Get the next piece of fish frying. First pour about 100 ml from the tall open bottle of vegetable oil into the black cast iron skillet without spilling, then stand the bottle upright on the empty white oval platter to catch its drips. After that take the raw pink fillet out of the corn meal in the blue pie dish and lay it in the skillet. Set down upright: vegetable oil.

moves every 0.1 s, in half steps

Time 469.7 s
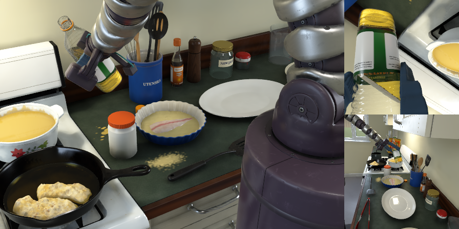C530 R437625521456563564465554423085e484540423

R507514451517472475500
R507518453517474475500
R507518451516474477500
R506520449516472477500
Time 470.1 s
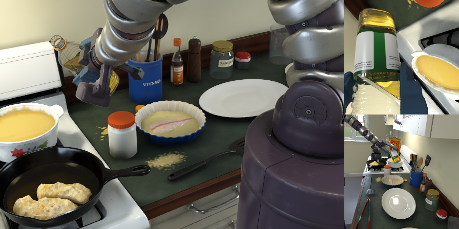C530 R438630511453563561492566425085e484544415

R509520452515474476500
R508518455516476477500
R507516457515476480500
R507510466512482484500
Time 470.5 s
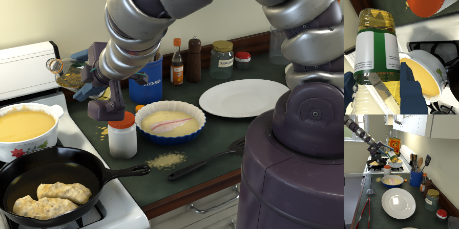C530 R439636500450565558519573435085e485549408

R504506474510486487500
R502502479507488492500
R504498485506492495500e499502492
R505496491
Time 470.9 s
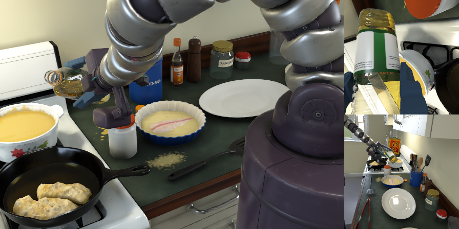C530 R439638496449566556530574440085e485549405

hold
hold
hold
R504492498504500500500
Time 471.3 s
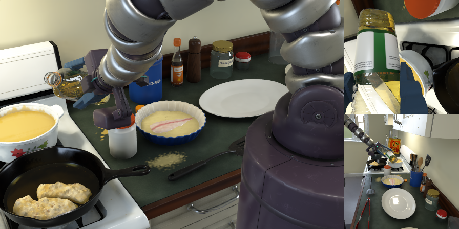C530 R439638496450566556530574440085e485548406

hold
R503496503508500499500
R506504508514500498500
R506512513521500497500
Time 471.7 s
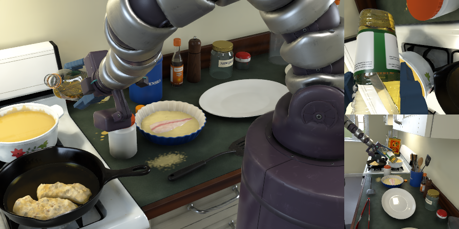C530 R439639497451564559531576444085e485552404

R507520516527500492500e483540490
R509522520530500489500e482540493
R513524520530500489500
R516516521531500491500
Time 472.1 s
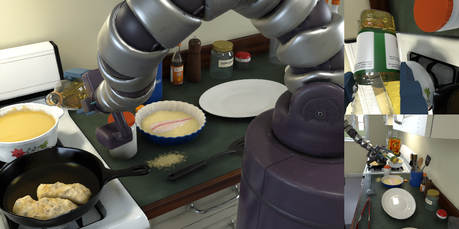C530 R440644500454555570536584458085e482563401

R514498518530502489500
R510478513526502490500e485510496
R508472507521500493500e484498498
R509472509517500494500e487498501
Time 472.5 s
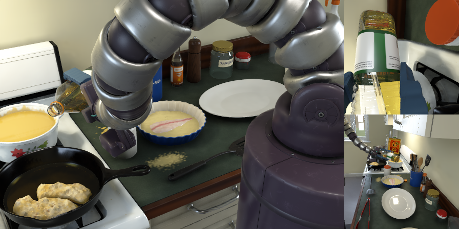C530 R442644504457542580541588476085e479568400

R508476507512500497500e489496505
R506482504509500500500e487492506
R506488499506500499500e489496505
Re496498500
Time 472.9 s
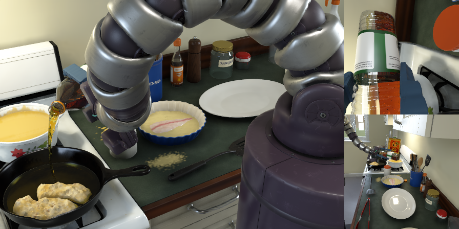C530 R442641505458537583544588482085e477567401

hold
R503492501
hold
hold
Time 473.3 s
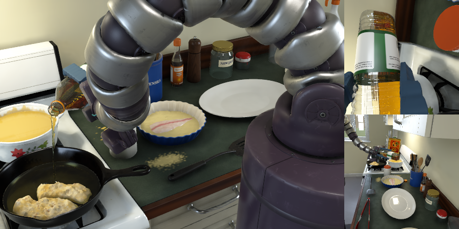C530 R442641505458538583544588482085e477567401

hold
hold
hold
hold
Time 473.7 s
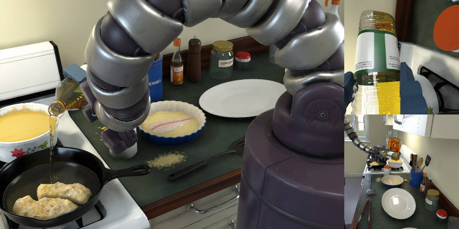C530 R442641505458538583544588482085e477567401

hold
hold
hold
hold
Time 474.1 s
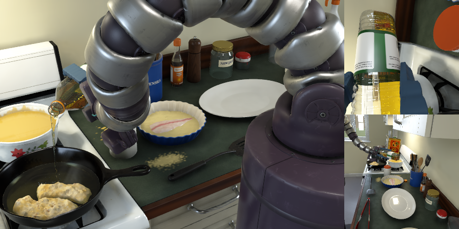C530 R442641505458538583544588482085e477567401

hold
R504494498501500502500
R503502497495500504500
R501512493489500505500e494490511
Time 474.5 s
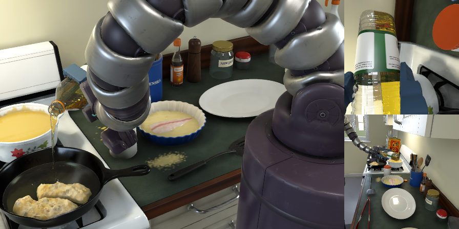C530 R442642505458539582543588480085e478567401

R500516489479500507500
R498516486472500510500
R498496481469500514500
R497474479471502513500
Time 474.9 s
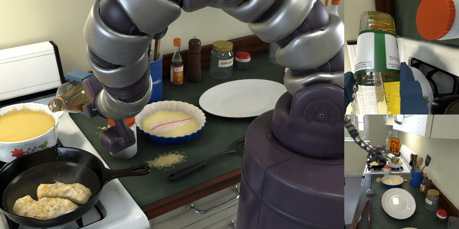C530 R441645502455552572537585462085e476557408

R504462485473506514500
R510460498481510515500
R522462510486516517500
R528462524494522520500
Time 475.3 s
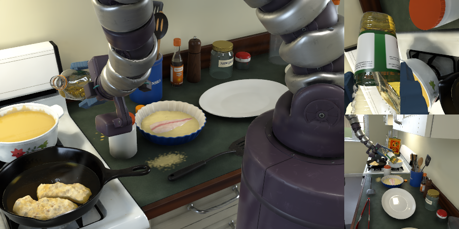C530 R442640500454561565527579445085e479539420

R535464535498526521500
R539466539498530521500
R540464541501532522500e505486520
R542464540503530521500e505488520
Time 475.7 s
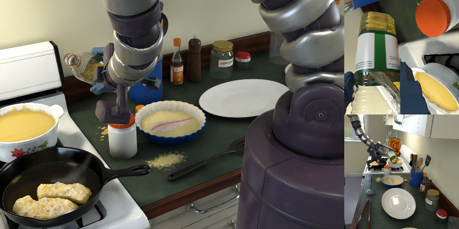C530 R450632509460556573498579438085e481535425

R543466538500530520500e505488515
R544466539498532521500e505486515
R542466540500530520500
R541464538502530519500
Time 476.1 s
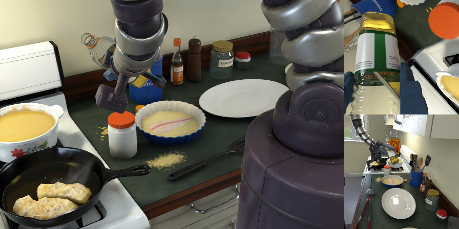C530 R458627516469553579474575439084e482530430

R543466538502530519500
R543470538503530521500
R547476540501530522500e508488538
R548484540500530520500e509490549
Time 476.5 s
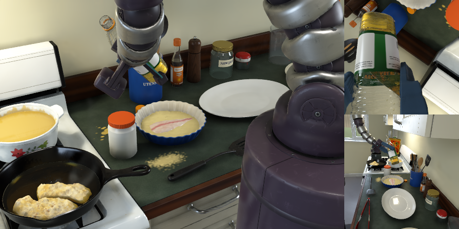C530 R468621526481550585446567449084e484526436

R553492540499530518500e508496551
R557498540499532518500
R557498540500530520500
R555498539502530519500
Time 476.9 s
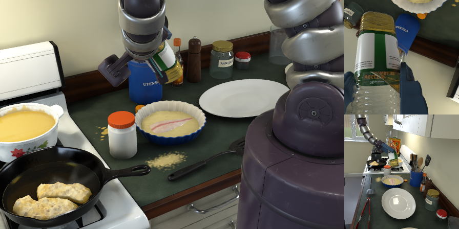C530 R477621534493551586428557461084e487525448

R556500536499530518500
R554502537499530518500
R554500537499530518500
R554500537499530518500
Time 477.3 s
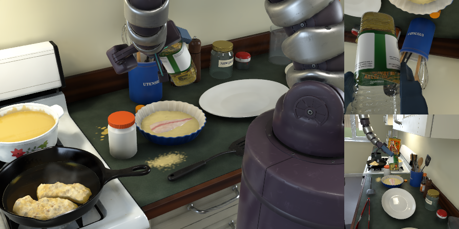C530 R489622543505552585413544479084e491524460

R556498536499530518500
R558500537499532518500
R555500539499530518500
R555500539499530518500
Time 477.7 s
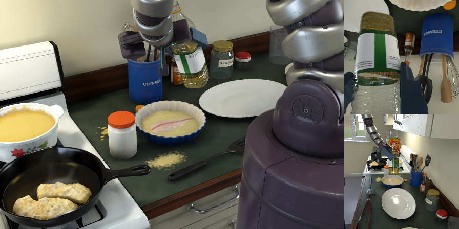C530 R501624552517556581404529500084e499523473

R559502539499526518500
R566510540500524515500
R578516546499522513500
R581522549498522510500
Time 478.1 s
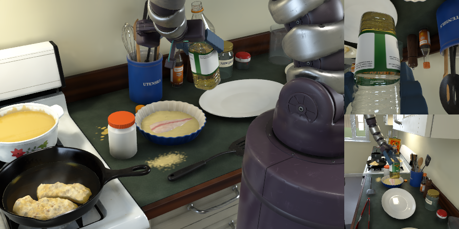C530 R516627563525561575403514522084e509524485

R587524553498520510500
R590526554500518509500e567526566
R589526552500516509500
R588526550498516510500
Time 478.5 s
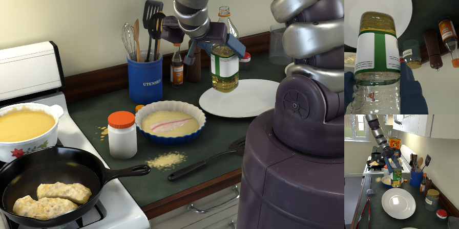C530 R533634574530564571406506534085e524529499

R583528548497516508500
R576530547498514505500
R561538538499508503500
R551542532501504502500
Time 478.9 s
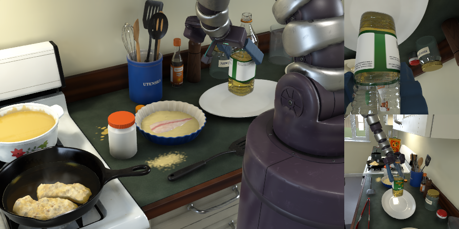C530 R552643587533567566411499545085e536536510

R539540524500504500500
R529538516
R515526509
R507516501
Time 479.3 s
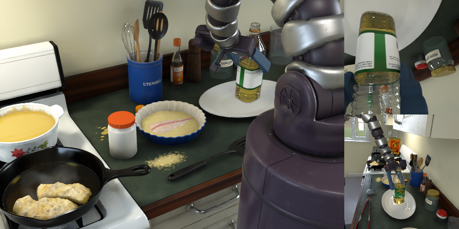C530 R559652592533567566412498547085e540544516

R504506498
hold
hold
hold
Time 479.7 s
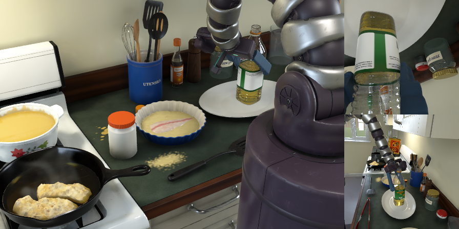C530 R559654592533568566411499546085e540545516

R498494495498498496500
hold
hold
hold
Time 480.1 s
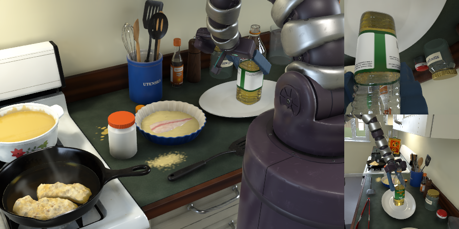C530 R559654592533568566411500546085e540545516

hold
hold
hold
hold
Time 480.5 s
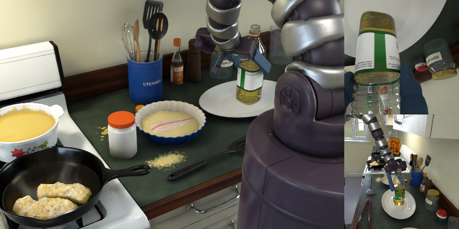C530 R559654592533568566411500546085e540545516

hold
hold
hold
hold
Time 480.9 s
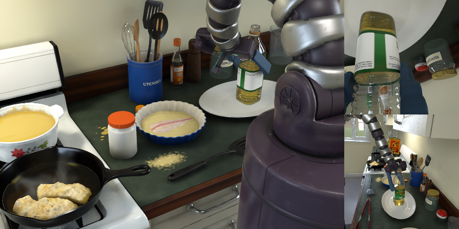C530 R559654592533568566411500546085e540545516

hold
hold
hold
hold
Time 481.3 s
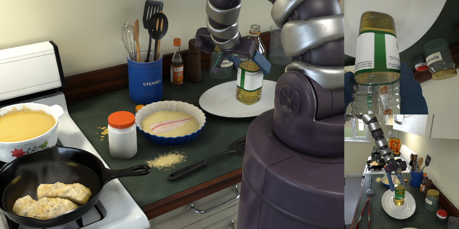C530 R559654592533568566411500546085e540545516

hold
hold
hold
hold
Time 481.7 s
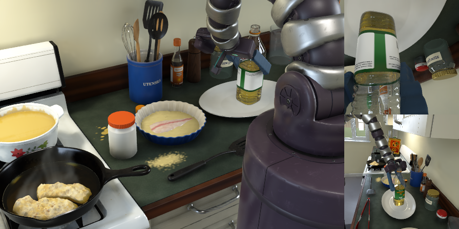C530 R559654592533568566411500546085e540545516

hold
hold
hold
hold
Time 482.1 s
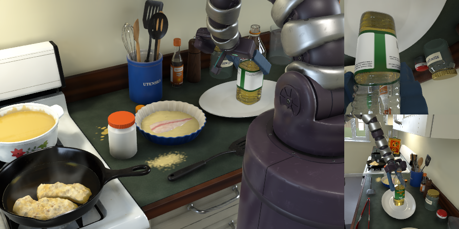C530 R559654592533568566411500546085e540545516

hold
hold
hold
hold
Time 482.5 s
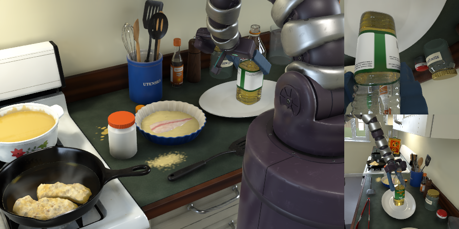C530 R559654592533568566411500546085e540545516

hold
hold
hold
hold
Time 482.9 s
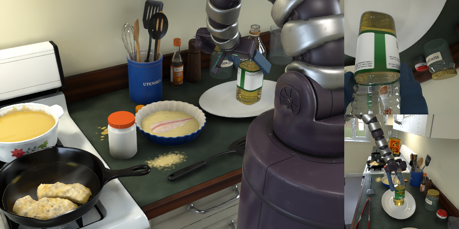C530 R559654592533568566411500546085e540545516

hold
hold
hold
hold
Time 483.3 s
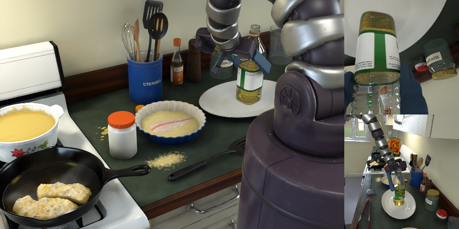C530 R559654592533568566411500546085e540545516

hold
hold
hold
hold
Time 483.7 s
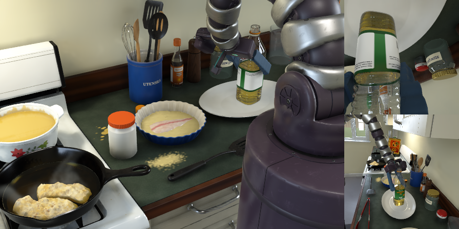C530 R559654592533568566411500546085e540545516

hold
hold
hold
hold
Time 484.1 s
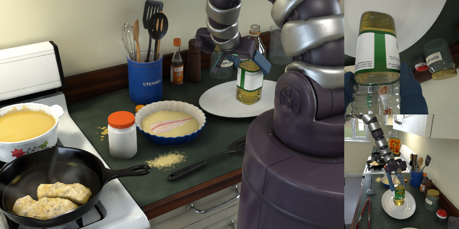C530 R559654592533568566411500546085e540545516

hold
hold
hold
hold
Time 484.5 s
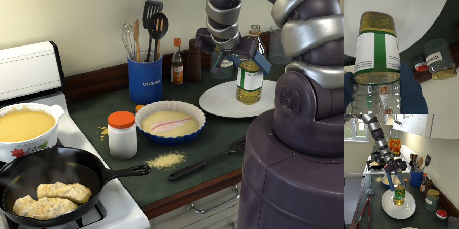C530 R559654592533568566411500546085e540545516

hold
R500496496497500499500
R500500496494500501500
R498500496492500501500
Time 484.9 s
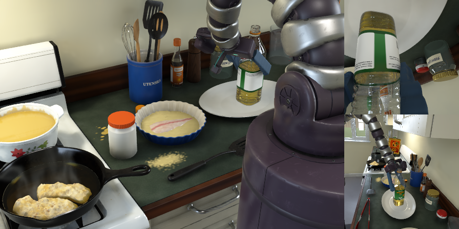C530 R559655592533570564411500546085e541545517

R498500496494500501500
R498498496
R500500496
R500500496
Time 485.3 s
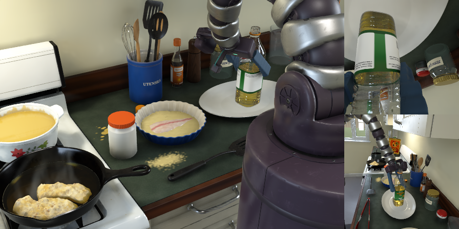C530 R559656592532572562411500546085e541545517

R500500496499500498500
R500494496
hold
hold
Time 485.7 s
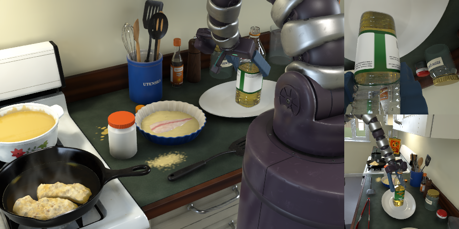C530 R559656592532572562411500546085e541545517

hold
hold
hold
hold
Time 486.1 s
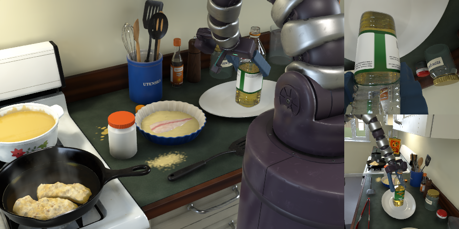C530 R559656592532572562411500546085e541545517

hold
hold
hold
hold
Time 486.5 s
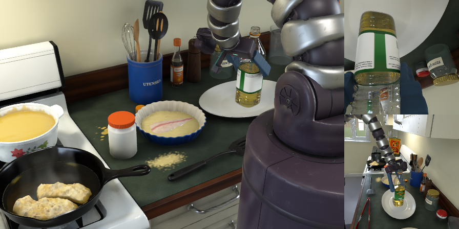C530 R559656592532572562411500546085e541545517

hold
hold
hold
hold
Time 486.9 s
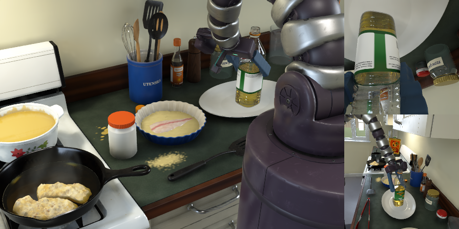C530 R559656592532572562411500546085e541545517

hold
hold
hold
hold
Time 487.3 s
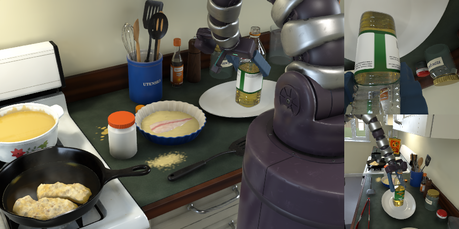C530 R559656592532572562411500546085e541545517

hold
hold
hold
hold
